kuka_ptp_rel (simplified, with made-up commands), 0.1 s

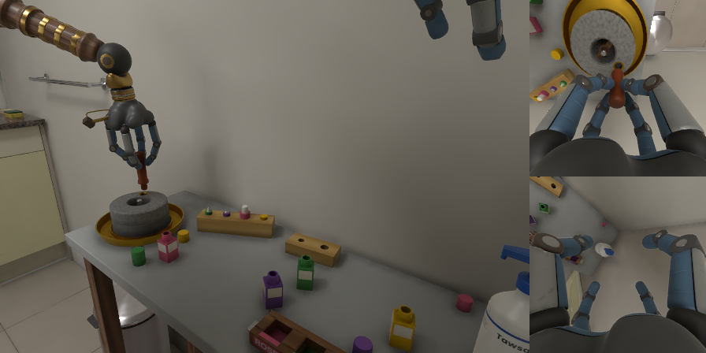R joints -58 99 74 130 -78 -86 5, 644 -269 521, 50 -2 -87, 18 -98 13, 120, tips 0 -70 179, 70 0 179, 0 70 179, -70 0 179. L joints 98 95 -118 132 69 -62 11, 413 516 188, 11 3 -99, -88 46 -8, 21, tips 0 19 178, 21 0 179, 0 -21 178, -19 0 178. Torso joints 557. Camera 213 -441 469, 53 78 -34, 83 -56 1

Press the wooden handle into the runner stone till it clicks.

R: GRIP(119.6)
L: PTP_REL {A1 -0.01, A2 -0.03, A3 0.00, A4 -0.05, A5 0.00, A6 0.00, A7 -0.03}
L: GRIP(6.3)
